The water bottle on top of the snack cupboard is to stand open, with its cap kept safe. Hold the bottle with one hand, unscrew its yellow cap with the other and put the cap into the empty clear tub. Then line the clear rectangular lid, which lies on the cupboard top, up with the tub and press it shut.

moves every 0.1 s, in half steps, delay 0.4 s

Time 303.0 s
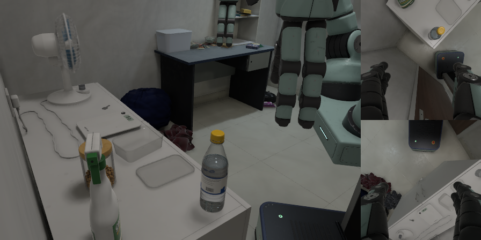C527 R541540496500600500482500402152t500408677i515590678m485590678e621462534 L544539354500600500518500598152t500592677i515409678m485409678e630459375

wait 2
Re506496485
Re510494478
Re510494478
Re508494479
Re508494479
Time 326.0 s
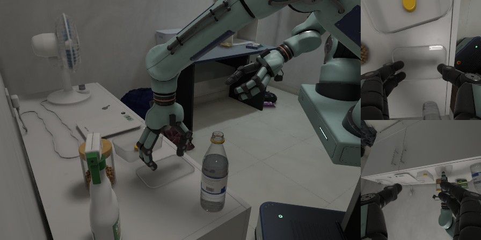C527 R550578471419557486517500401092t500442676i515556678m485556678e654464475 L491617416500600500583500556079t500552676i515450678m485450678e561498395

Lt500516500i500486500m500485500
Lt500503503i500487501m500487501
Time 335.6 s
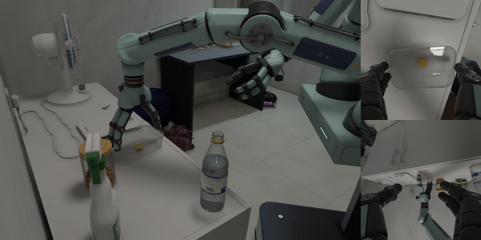C527 R550578471419557486517500401092t500442676i515556678m485556678e654464474 L465613445499600500569501572152t500593675i515412678m485412678e549523422

hold
hold
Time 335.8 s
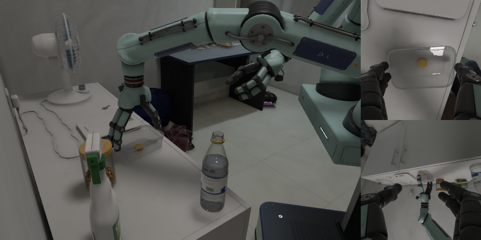C527 R550578471419557486517500401092t500442676i515556678m485556678e654464474 L465613445499600500569501572152t500593675i515412678m485412678e549523422

Lt500513494i500490497m500490497
Lt500515492i500487495m500487495
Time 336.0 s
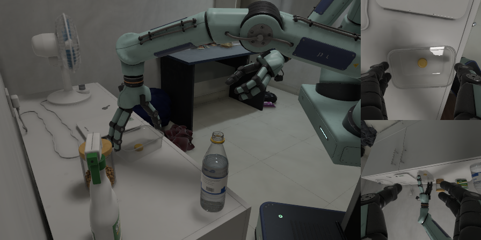C527 R550578471419557486517500401092t500442676i515556678m485556678e654464474 L465613445499600500570501572152t500593675i515412678m485412678e549523422

Lt500517489i500484493m500485493
Lt500511493i500490495m500490495
L503498501t500502499i500499500m500498500
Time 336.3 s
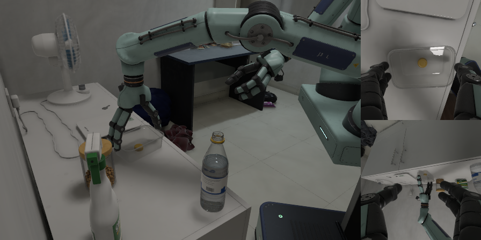C527 R550578471419557486517500401092t500442676i515556678m485556678e654464475 L465613445499600500570501572152t500594675i515412678m485412678e549523422

Lt500498502i500503502m500503502
Lt500496504i500504503m500504503
